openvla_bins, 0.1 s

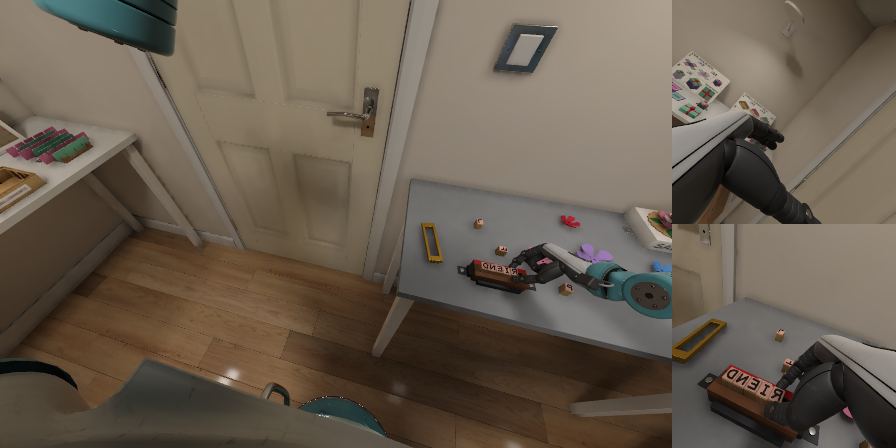R 425 113 579, -44 47 77, 26 -75 61, 9, tips 15 30 124, 15 64 125, 7 45 63. L -253 -288 265, -9 -70 71, 100 -7 6, 96, tips 15 12 123, 21 -106 124, 4 -106 125. Base. Camera 562, 0 -64 -77

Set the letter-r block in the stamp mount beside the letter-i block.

128 127 127 128 128 128 31 128 127 128 128 129 128 128 128 128 128 128 128 128 128 128 255 128 128 128 128 128 128 128 128 128 128 128 128
